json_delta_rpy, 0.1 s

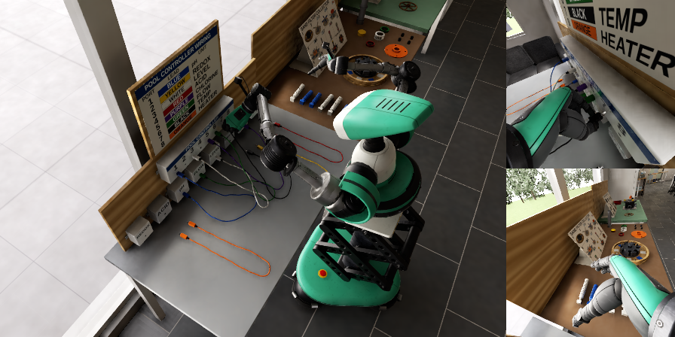R 494 -399 264, 70 1 -71, 0 -100 0, 96, tips 15 -12 123, 21 106 124, 4 106 125, -13 107 122, -28 104 102. L 656 95 210, 41 -9 -91, -16 -99 3, 3, tips 15 -34 124, 16 -59 125, 7 -45 64, -10 -43 57, -22 -41 52. Base. Camera -14 975 1353, 32 -52 -79, -85 -53 0

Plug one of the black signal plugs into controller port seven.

{"left": {"grip": 0.00}}
